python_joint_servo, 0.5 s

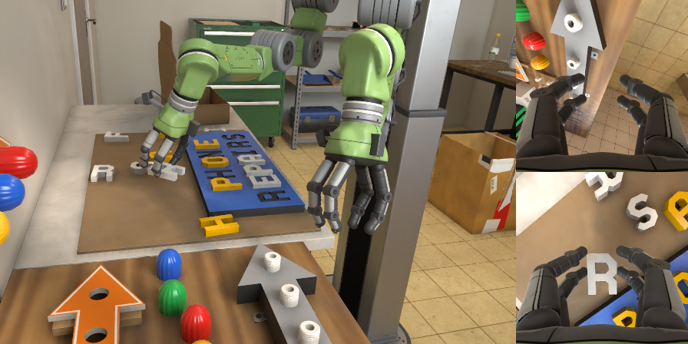R joints -44 24 58 17 120 114 -50, 554 132 898, 32 -22 -92, -58 -81 -1, 41, tips 18 -29 147, 18 28 146, -18 31 147, -18 -31 147. L joints 58 -26 74 82 126 139 82, 306 561 961, 18 31 -93, -95 -20 -25, 50, tips 18 33 147, 18 -33 147, -18 -33 147, -18 33 146. Torso joints 681. Base. Camera 610 1105 1292, -26 -88 -39, -96 26 6
right.servo_j([-0.772, 0.417, 1.006, 0.290, 2.101, 1.985, -0.869])
right.gripper.move(0.041)
right.move_thumb(0.018, -0.029, 0.147)
right.move_index(0.018, 0.028, 0.146)
right.move_middle(-0.018, 0.031, 0.147)
right.move_ring(-0.018, -0.031, 0.147)
left.servo_j([1.009, -0.447, 1.287, 1.426, 2.193, 2.434, 1.438])
left.gripper.move(0.050)
left.move_thumb(0.018, 0.033, 0.147)
left.move_index(0.018, -0.033, 0.147)
left.move_middle(-0.018, -0.033, 0.147)
left.move_ring(-0.018, 0.033, 0.146)
torso.move(0.681)
base.move(0.000, 0.000, 0.000)

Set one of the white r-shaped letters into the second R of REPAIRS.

right.servo_j([-0.735, -0.462, 1.645, 0.655, 2.118, 2.022, -1.197])
right.gripper.move(0.042)
right.move_index(0.018, 0.029, 0.146)
right.move_middle(-0.018, 0.026, 0.146)
right.move_ring(-0.018, -0.026, 0.146)
left.servo_j([1.009, -0.444, 1.284, 1.425, 2.194, 2.432, 1.440])
left.gripper.move(0.051)
left.move_index(0.018, -0.034, 0.147)
left.move_ring(-0.018, 0.033, 0.147)
